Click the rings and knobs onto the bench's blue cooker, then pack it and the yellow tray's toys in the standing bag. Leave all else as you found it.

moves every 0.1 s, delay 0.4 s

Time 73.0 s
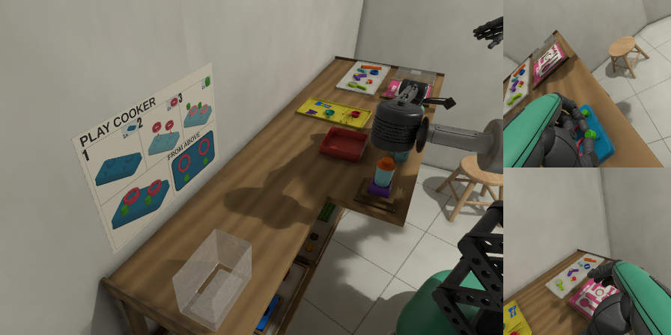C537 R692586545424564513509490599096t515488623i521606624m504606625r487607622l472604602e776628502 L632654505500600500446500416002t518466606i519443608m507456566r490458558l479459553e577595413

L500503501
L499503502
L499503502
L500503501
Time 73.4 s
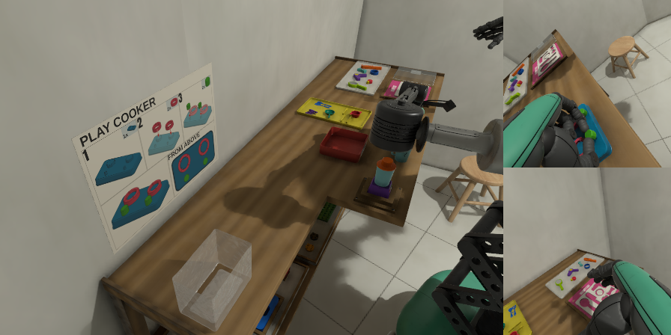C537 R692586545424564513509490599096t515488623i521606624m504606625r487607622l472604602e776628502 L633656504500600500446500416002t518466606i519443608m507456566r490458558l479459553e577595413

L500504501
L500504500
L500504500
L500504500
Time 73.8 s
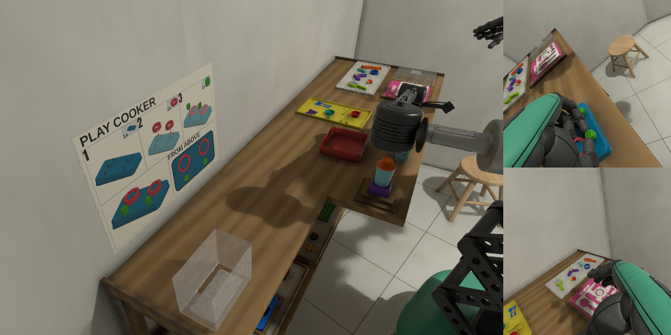C537 R692586545424564513509490599096t515488623i521606624m504606625r487607622l472604602e776628502 L632657505500600500446500416002t518466606i519443608m507456566r490458558l479459553e577596414

L501504500
L501503499
L500503499t500498499i500504498
L500500500t500497499i500505498m500500499r499499499l500499499
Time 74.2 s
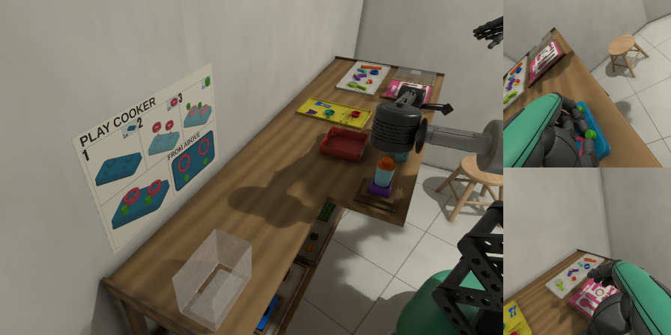C537 R692586545424564513509490599096t515488623i521606624m504606625r487607622l472604602e776628502 L632659505500600500446500416002t518466606i519443608m507456566r490458558l479459553e577596414

L500499500m500500498r499499498
Li501505498l500499499
Lm500500498l500500499
hold
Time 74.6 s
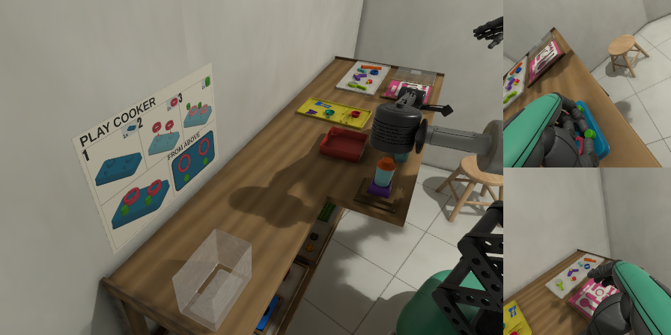C537 R692586545424564513509490599096t515488623i521606624m504606625r487607622l472604602e776628502 L632660505500600501446501416002t518466606i518443607m507456566r490458558l479459553e577597414

hold
L500502499t500495498i501506497
L500505499t501494497i502508496
L500507499t501492496i502509495
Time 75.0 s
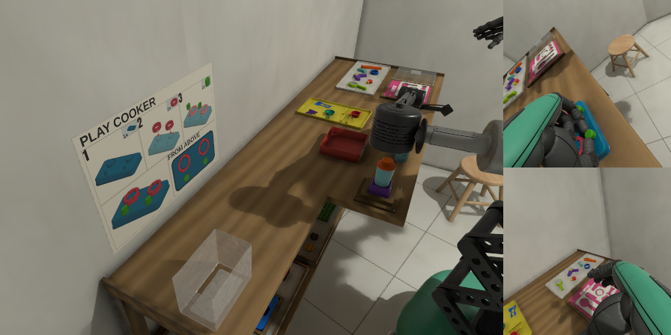C537 R692586545424564513509490599096t515488623i521606624m504606625r487607622l472604602e776628502 L632659506500600500446500416002t518466606i519443608m507455564r489457557l478458552e577597414

L500508499t501491495i502511494
L500509499t501489495i501513493
L500510499t502487494i502514492
Lt502485493i501516491r500500499
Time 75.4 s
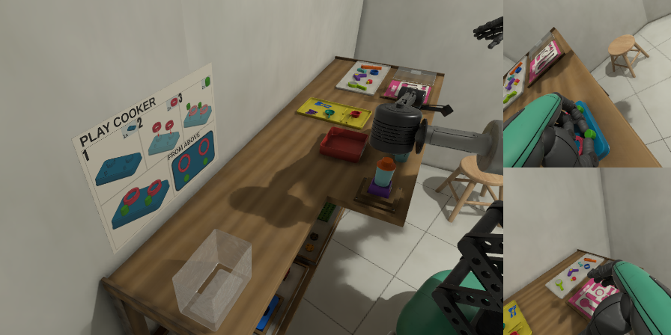C537 R692586544424564513509490599096t515488623i521606624m504606625r487607622l472604602e776628502 L632660506500600501446501416002t518466606i519443607m507456563r490457557l478458551e577597414

L500509499t503484491i500517490m500499500
L499510500
hold
L499509500
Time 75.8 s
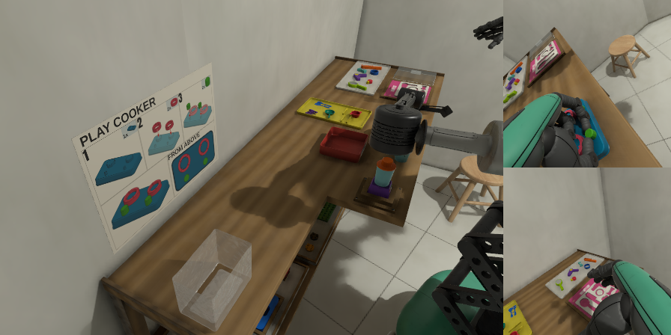C537 R692586544424564513509490599096t515488623i521606624m504606625r487607622l472604602e776628502 L632660506501600501446501416002t517466605i522443607m507456563r490457557l478458551e577598414

hold
hold
L499500501
L499500500
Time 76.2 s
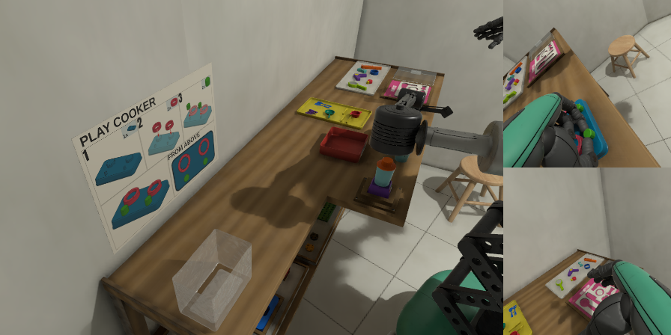C537 R692586544424564513509490599096t515488623i521606624m504606625r487607622l472604602e776628502 L633660505501600501446501416002t517466605i519443607m507455563r490457556l478458551e577598414

L499499500
L500498499t502485491i503515490
L500495500t503483490i504517488
L500491500t502487493i503513492m500500499r500499499
L500484500t502492495i502509494l500499499
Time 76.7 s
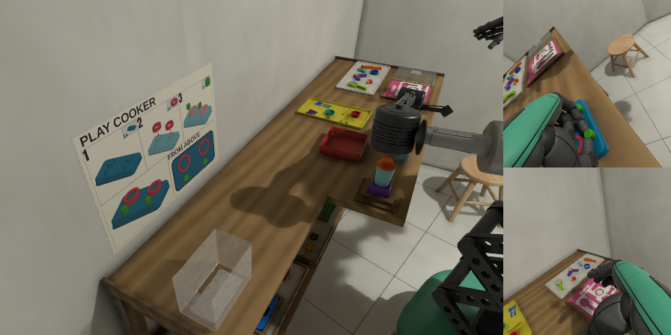C537 R692586545424564513509490599096t515488623i521606624m504606625r487607622l472604602e776628503 L632660506500600500446500416002t517466606i518443608m507455563r490457556l478458551e577597414

L500476500t501493496i501508495
L500469500i502508495
L500466500e500483498
L499470500
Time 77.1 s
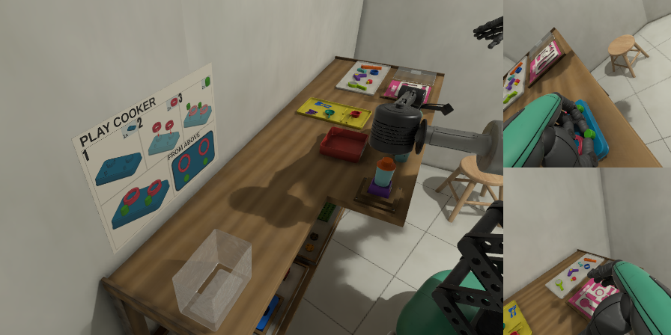C537 R692586545424564513509490599096t515488623i521606624m504606625r487607622l472604602e776628503 L632658505500600500446500416002t517466606i518443608m507455563r490457556l478458551e577597414

L499477500
L500488500
hold
hold
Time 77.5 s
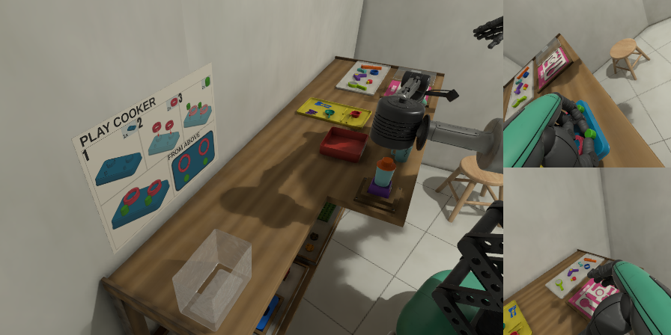C537 R692586545424564513509490599096t515488623i521606624m504606625r487607622l472604602e776628502 L633646505500600500446501416002t518466606i519443608m507455562r490457555l478457550e577592413

hold
hold
B501500502
B503499504
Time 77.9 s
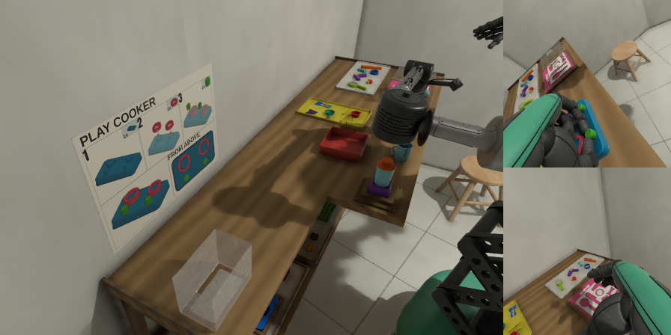C537 R692586545424564513509490599096t515488623i521606624m504606625r487607622l472604602e776628502 L632640505500600500446500416002t518466606i519443608m507455562r490457555l478457550e577589413

B504498505
B505498507
B507498509
B508497510
B509496511
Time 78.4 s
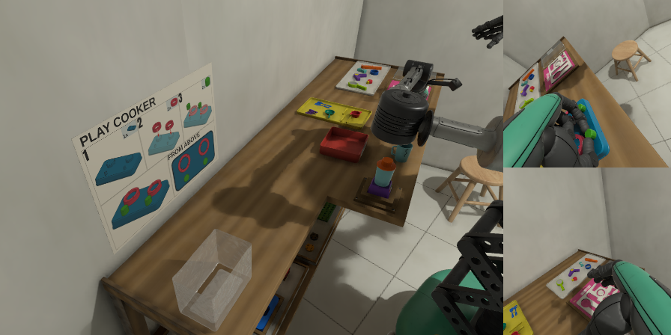C537 R690586545424564513508490599096t515488623i521606624m504606625r487607622l472604602e775628504 L631640506500600500447500415002t518466606i519443608m507455562r490457555l478457550e576589412

B509496512
B509497512
B510497512
B510497512
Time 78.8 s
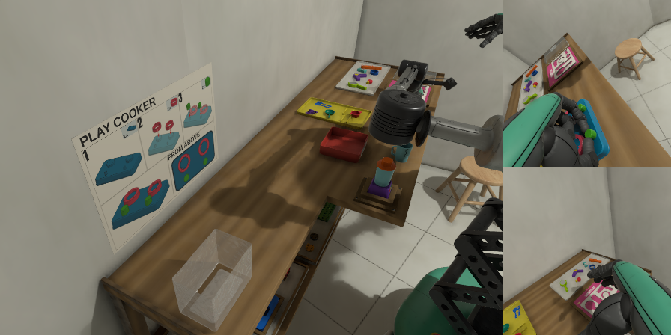C537 R685586548424564510505490599096t515488623i521606624m504606625r487607622l472604602e770628510 L627640507500600500450500414002t518466606i519443608m507455562r490457555l478457550e575589412

B509496512
B508497511
B508497510
B507497508
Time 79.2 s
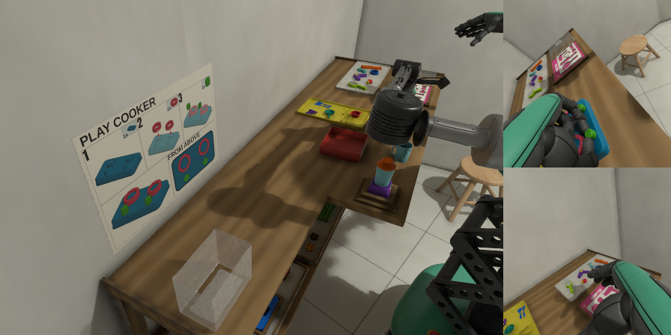C537 R679586551423564508502490599096t515488623i521606624m504606625r487607622l472604602e766628515 L622640508500600500452500412002t518466606i519443608m507455562r490457555l478457550e574589412

B505498507
B504499505
B503499503
hold
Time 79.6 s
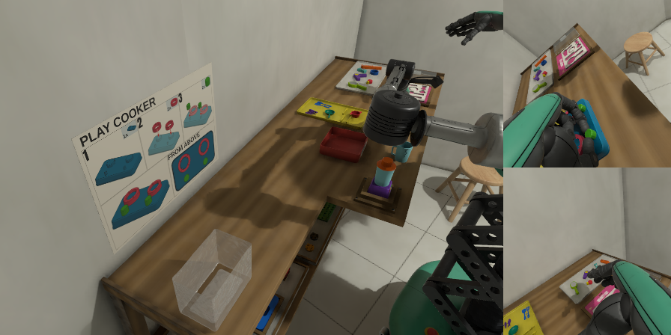C537 R673586554423564506499490599096t515488623i521606624m504606625r487607622l472604602e761628520 L618640509500600500455500411002t518466606i519443608m507455562r490457555l478457550e572589411

B501500501
B502499503
B503498505
B505498506
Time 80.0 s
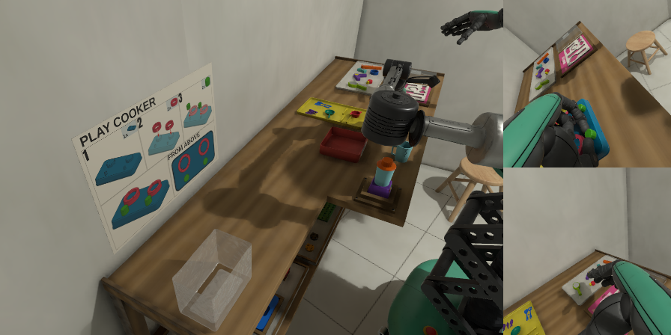C537 R670586556423564505497490599096t515488623i521606624m504606625r487607622l472604602e759628523 L616640510500600500456500410002t518466606i519443608m507455562r490457555l478457550e571589411

B506498508
B507498510
B508497511
B509496511
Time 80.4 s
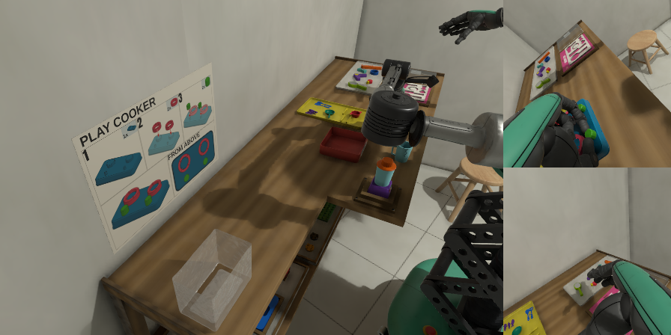C537 R668586557423564504496490599096t515488623i521606624m504606625r487607622l472604602e757628526 L614640510500600500458500409002t518466606i519443608m507455562r490457555l478457550e571589411

B510496512
B510497512
B510497512
B509497512
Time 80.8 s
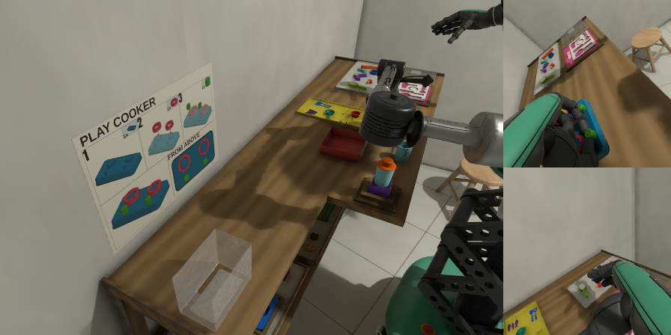C537 R662586559423564501493490599096t515488623i521606624m504606625r487607622l472604602e752628531 L610640511500600500461500408002t518466606i519443608m507455562r490457555l478457550e570589410

B509497512
B508497510
B507497509
B505497507
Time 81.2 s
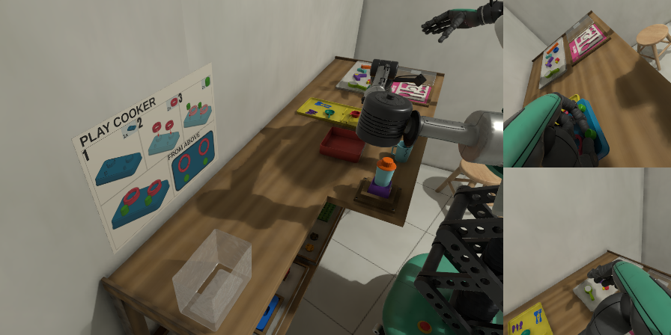C537 R655586562423564498489490599096t515488623i521606624m504606625r487607622l472604602e745628537 L604640512500600500464500407002t518466606i519443608m507455562r490457555l478457550e568589410

B504498506
B503499504
hold
B501500501
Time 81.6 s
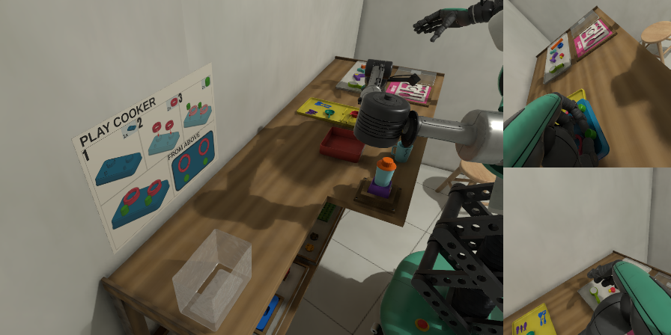C537 R650586564423564496487490599096t515488623i521606624m504606625r487607622l472604602e742628540 L600640512500600500466500406002t518466606i519443608m507455562r490457555l478457550e567589409

B502499502
B503499504
B505498506
B507498508
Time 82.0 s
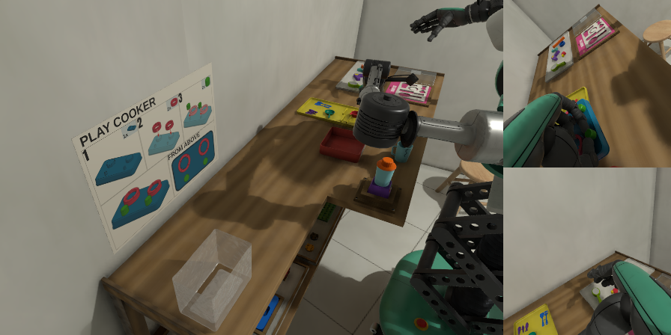C537 R648586564423564496486490598096t515488623i521606624m504606625r487607622l472604602e740628542 L599640512500600500467500406002t518466606i519443608m507455562r490457555l478457550e566589409

B508497510
B508497511
B509497512
B509497512
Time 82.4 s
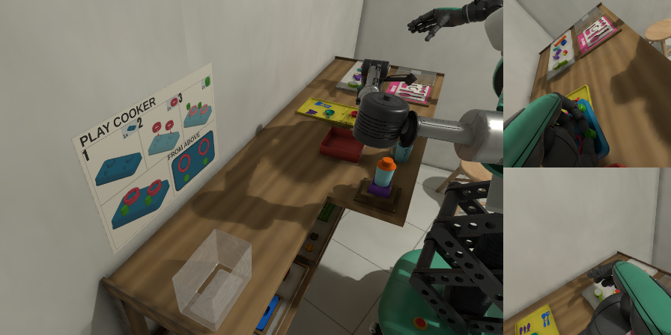C537 R645586565423564494484490598096t515488623i521606624m504606625r487607622l472604602e736628545 L596640512500600500469500405002t518466606i519443608m507455562r490457555l478457550e565589409

B509496512
B509496512
B509497511
B509497511
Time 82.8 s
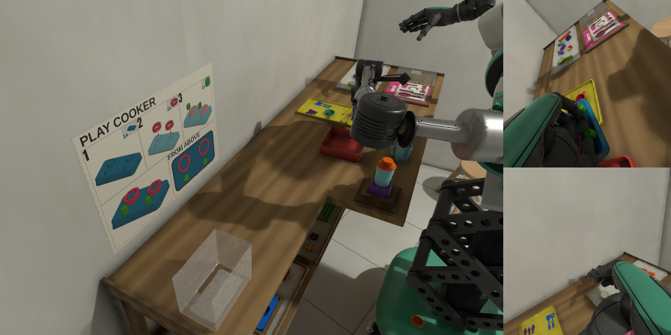C537 R639586567423564492481490598096t515488623i521606624m504606625r487607622l472604602e731628549 L592640513500600500472500404002t518466606i519443608m507455562r490457555l478457550e564589408

B508497510
B506498508
B504498506
B503498504
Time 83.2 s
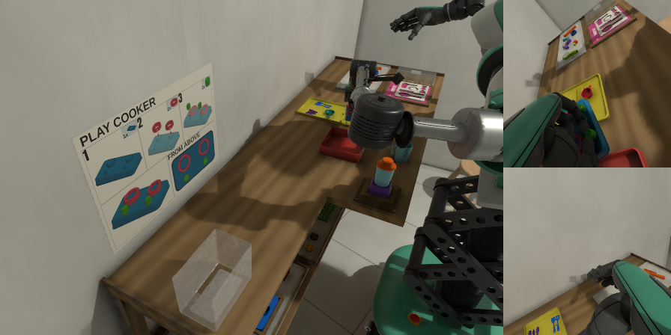C537 R631586569424564489477490597096t515488623i521606624m504606625r487607622l472604602e723628555 L586640513500600500476500403002t518466606i519443608m507455562r490457555l478457550e563589407

hold
hold
hold
Lt502493496m500500501l501501501
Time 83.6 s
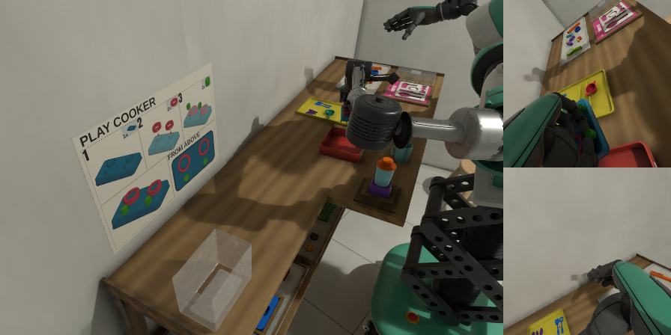C537 R627586569424564487475490596096t515488623i521606624m504606625r487607622l472604602e720628557 L584640513500600500477500403002t518466606i519443608m507455562r490457555l478457550e562589407

hold
hold
hold
hold
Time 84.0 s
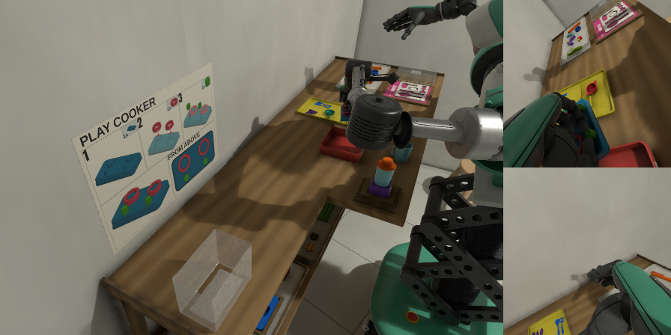C537 R627586569424564487475490596096t515488623i521606624m504606625r487607622l472604602e720628558 L583640513500600500477500403002t518466606i519443608m507455562r490457555l478458550e562589407

L500489499
L499479498
L493472493500499500500
L486471488500496500500
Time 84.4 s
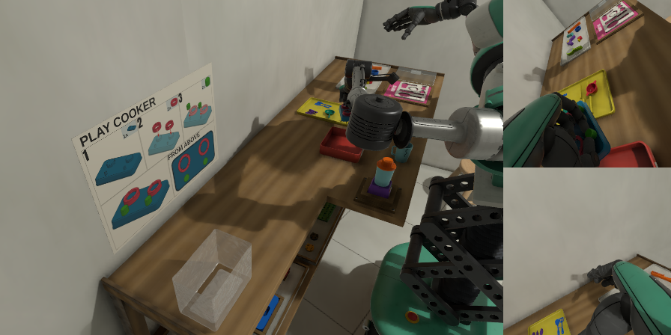C537 R627586570424564487475490596096t515488623i521606624m504606625r487607622l472604602e720628557 L583640513500600500477500403002t519466606i519443608m507455563r490457555l478458551e562589407

L482479484500490500500
L479490481499485500500e503489478
L475497476499482500500
L470498472500481500500t500493496
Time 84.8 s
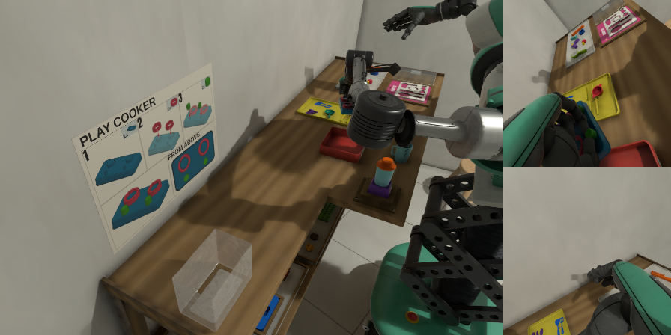C537 R627586570424564487475490596096t515488623i521606624m504606625r487607622l472604602e720628557 L580629510500600501480501402002t519466606i519443608m507455563r490457555l478458551e562586403

L468501470500481500500t500491495i501509495
L468500470499481501500t500492495m500500499
L469500471499481501500t501493496i501508496e507499473
L470500471500482500500t501492496i501508495e508499476
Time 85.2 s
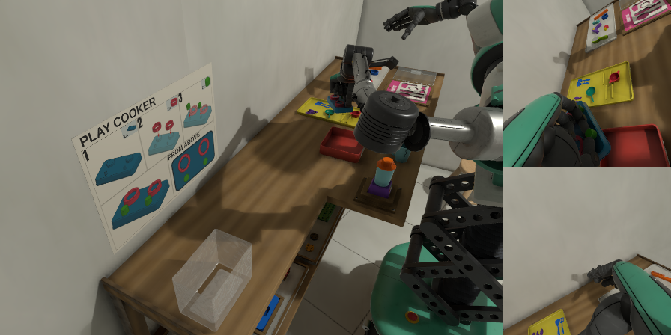C537 R627586570424564487475490596096t515488623i521606624m504606625r487607622l472604602e720627557 L571626502500600501501501400002t519466606i519443608m507455563r490457555l478458551e563583395

L471500471500482500500t501493496e509500475
L471498470499481501500t500493496
L471500468499481500500t500492495
L470500467499481500500m500500501
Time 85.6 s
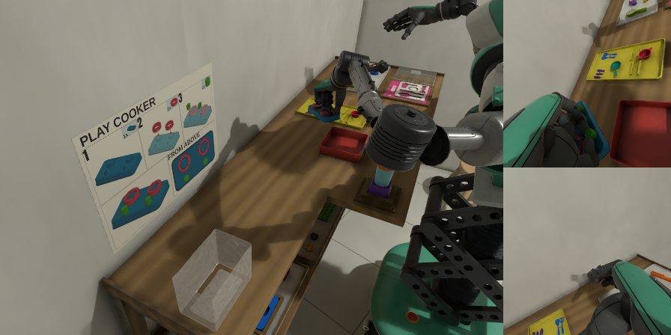C537 R627586570424564487475490596096t515488623i521606624m504606625r487607622l472604602e720628558 L556627487500600501533501406002t519466606i519443608m507455562r490457555l478458551e566584379

L470500467499481501500t500493496
L471499467499482501500t500492496
L473499466500482500500t500490495i502510494
L474499466500481500500t500491495e510500484
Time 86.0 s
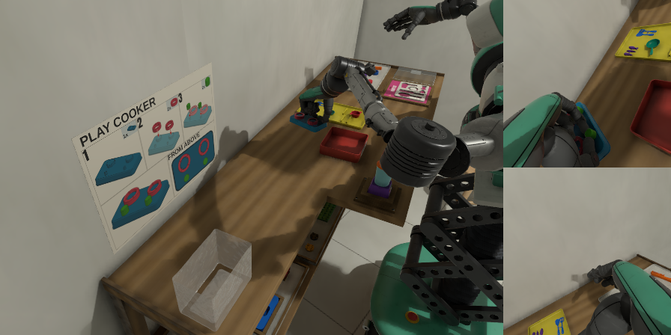C537 R627586569424564487475490596096t515488623i521606624m504606625r487607622l472604602e720628557 L545627476500600501555501416002t518466606i518443608m507455562r490457555l478458551e569584372

L474500466499481501500t501493496i502508495
L475500466499481501500t501492496
L476500465499481500500
L476500465499481500500t500493496
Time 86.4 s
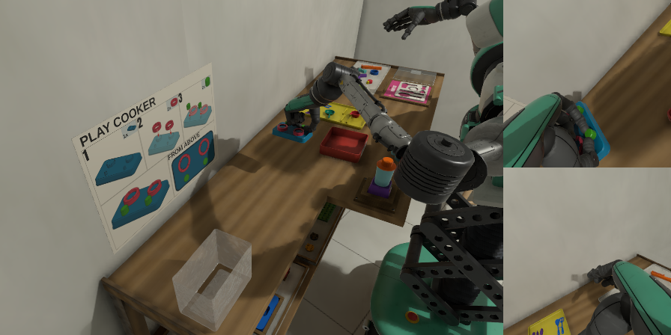C537 R627586569424564487475490596096t515488623i521606624m504606625r487607622l472604602e720628557 L532627461500600501576500435002t518466606i518443608m507455563r490457555l478458551e573586364

L477500464500481500500
L478499464500482500500t500491495i501510494
L478499464499482501500t501493496i501508495
L478499464499481501500t501491495i502510494
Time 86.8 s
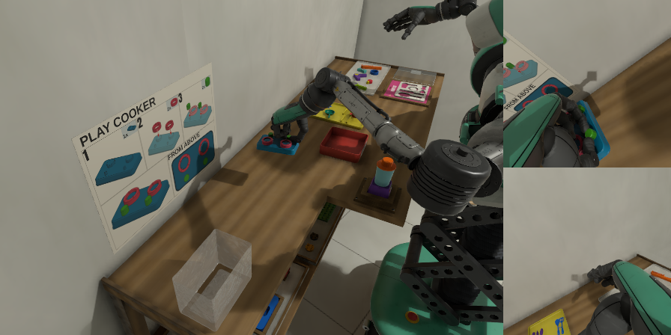C537 R627586569424564487475490596096t515488623i521606624m504606625r487607622l472604602e720628557 L520627444500600500593500462002t518466606i519443608m507455563r490457555l478458551e578588357

L479500463499481500500t501489494i502511493
L480500462499481500500t501488493i502513492
L480500460500481501500t501489494i503511493e503498495
L480499460500481501500t501491495i502509494m500500499
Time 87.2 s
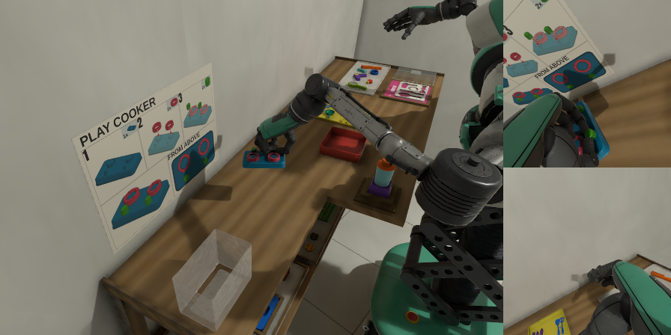C537 R627586569424564487475490596096t515488623i521606624m504606625r487607622l472604602e720628557 L510627429499600500599501489002t518466606i519443608m507455563r490457555l478458551e580589354

L482499461500482500500t501492496i497509495
L483500461499482500500t502491495i495509494
L484500461499481500500t502490494i500510494
L484499461499481500500t502492495i502508495
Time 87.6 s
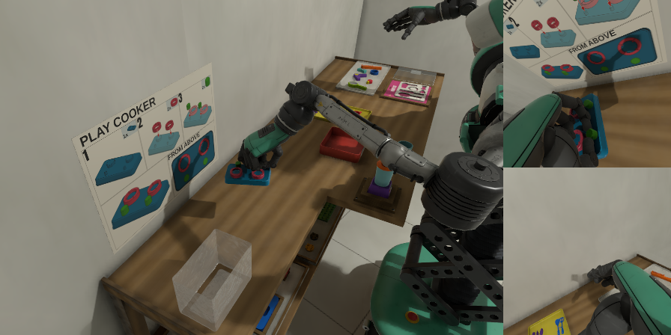C537 R627586569424564487475490596096t515488623i521606624m504606625r487607622l472604602e720628557 L502627414499600500599501514002t517466606i526444608m507455563r490457555l478458551e582589353

L484499461499481501500t502490494i502510494
L485500461499481501500t501491495i501509495
L485500460499481500500t501490494i502510494
L485499460500482500500t500488493i502511493
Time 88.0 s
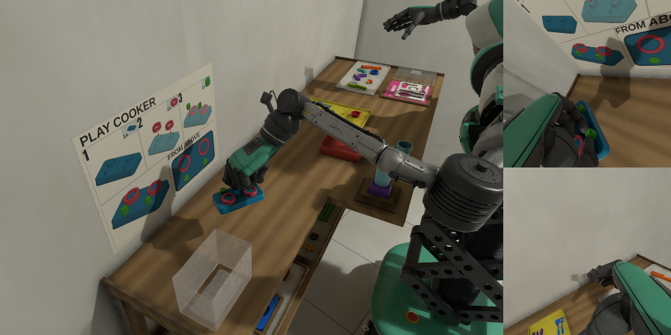C537 R627586569424564487475490596096t515488623i521606624m504606625r487607622l472604602e720628557 L493627395500600500590500544002t518466606i519443608m507455562r490457555l478458551e582590352

L486500462500482501500t501486492i503513492e494495506
L488500466499482501500t501485491i503515491
L490499474499485501500t502483489i504516489m500500501
L493501481499489500500
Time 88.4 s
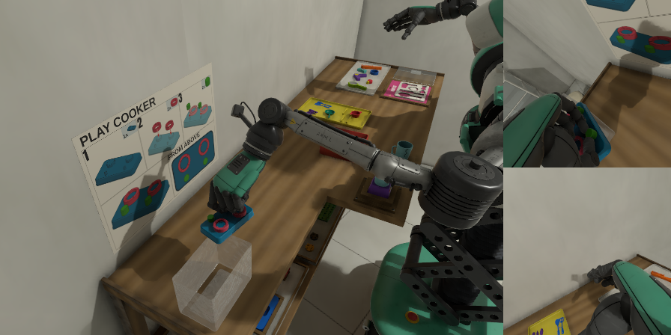C537 R627586569424564487475490596096t515488623i521606624m504606625r487607622l472604602e720628557 L487627378500600500574500568002t519466606i519444608m507455562r490457555l478458551e580589354

L495504486499494500500t501483490i503517490
L496505489t500487493i502513493m500500499l500499499
L498503493t500491495i502509495
hold
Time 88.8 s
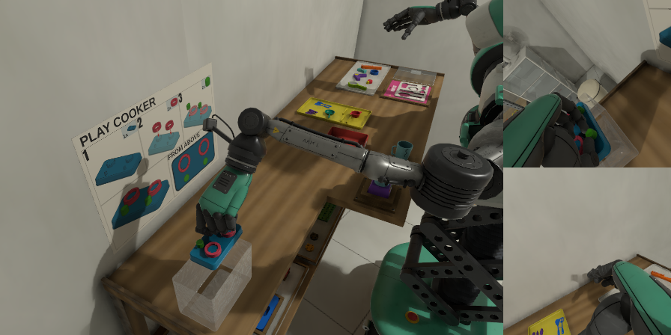C537 R627586569424564487475490596096t515488623i521606624m504606625r487607622l472604602e720628557 L482627366500600500557500582002t519466606i518444608m507455563r490457555l478458551e577588358

Li499510494
L500500500m500500501l500501501
hold
hold
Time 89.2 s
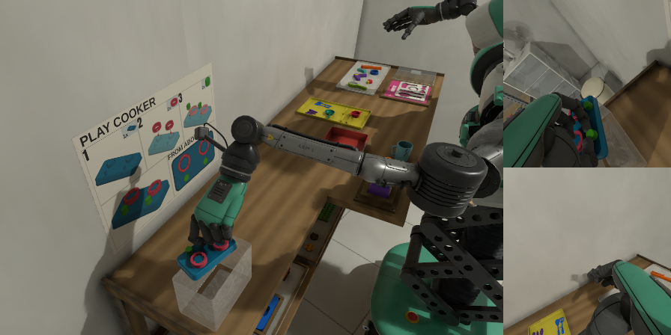C537 R627586569424564487475490596096t515488623i521606624m504606625r487607622l472604602e720628557 L481628362500600499555501583002t517466606i520444609m507455562r490457555l478457550e577588358

hold
L500502497499496498500
L500505494497492496500
L499509496498494497500
L499511499
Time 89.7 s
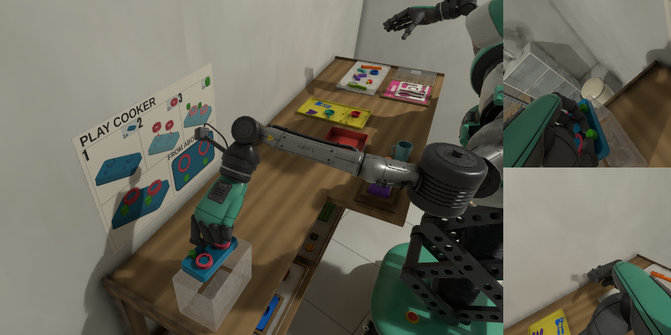C537 R627586569424564487475490596096t515488623i521606624m504606625r487607622l472604602e720628557 L481629362500600499555501583002t517466606i520444609m507455563r490457555l477458551e577588358

L499511499
L498512499
L496517500
L496524500
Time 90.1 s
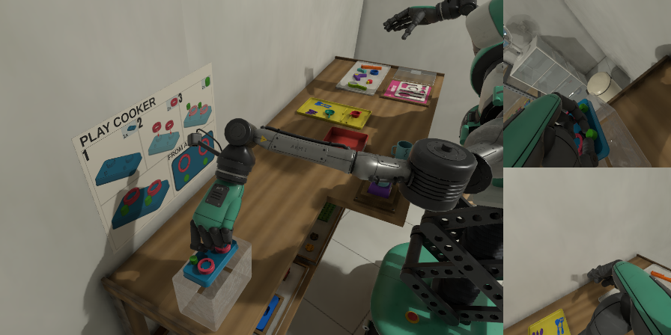C537 R627586570424564487475490596096t515488623i521606624m504606625r487607622l472604602e720628557 L481631361504600497549501587002t517466606i520444609m507455563r490457555l477458551e574588362

L498530499
L500532499
L502530500500500500500e499504501
L503526501l501500500e498504501
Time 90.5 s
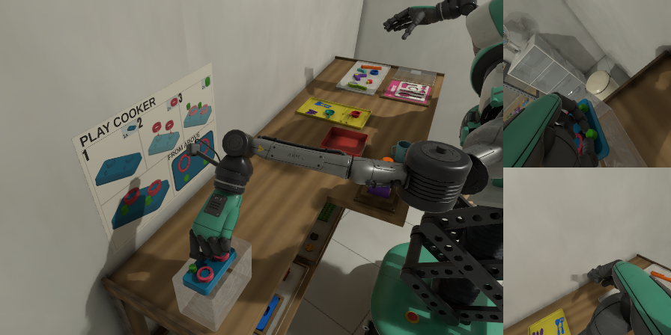C537 R627586569424564487475490596096t515488623i521606624m504606625r487607622l472604602e720628557 L479638361504600497549501587002t517466606i520444609m507455563r490457555l477458551e573591363

L502522501500500500500t501490495i501511494r500500501
L502520500i501510494
L501514499t501491495
L500508500
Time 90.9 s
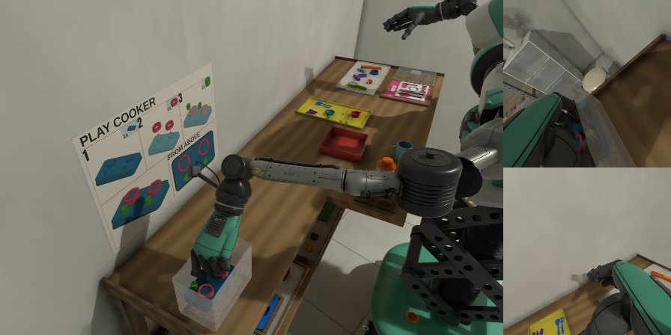C537 R627586569424564487475490596096t515488623i521606624m504606625r487607622l472604602e720628557 L479650360504600497549501587002t517466606i520444609m507455563r490457555l477458551e573593364

L500503500t501490495
Lt501489495i501511494
Lt502487494i502512493
Lt501489495i502510495r500500499
